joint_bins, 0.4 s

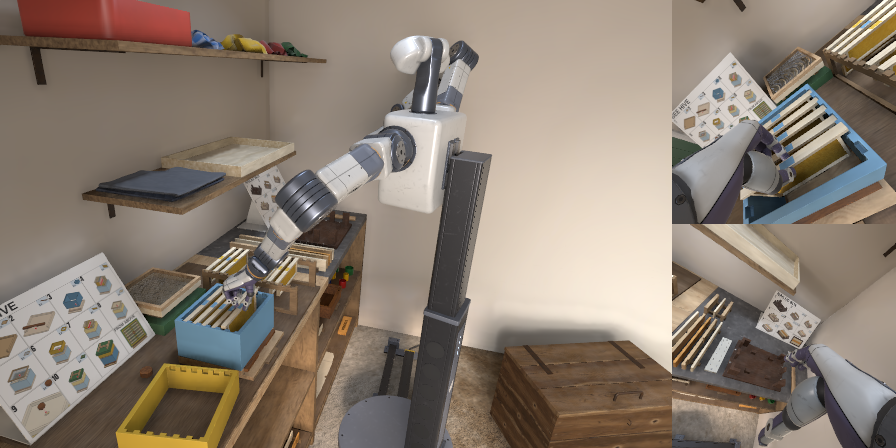R joints 1 140 -38 123 -28 7 155, 412 -469 462, 0 0 -100, 100 0 0, 96, tips 15 -12 123, 21 106 124, 4 106 125, -13 107 122, -28 104 102. L joints -11 85 -38 115 6 -38 93, 376 445 168, 0 0 -100, -96 -27 0, 2, tips 16 -35 125, 16 -59 126, 6 -45 65, -10 -43 57, -22 -41 52. Torso joints 926. Base. Camera -354 1207 835, 46 -81 -36, -86 -51 5

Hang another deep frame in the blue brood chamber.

128 128 128 128 128 128 128 255 128 128 128 128 128 128 128 128 128 128 128 128 128 128 128 129 129 128 126 131 133 125 0 128 128 128 128 128 128 128 128 128 128 128 128 128 128 128 128 128 128 128
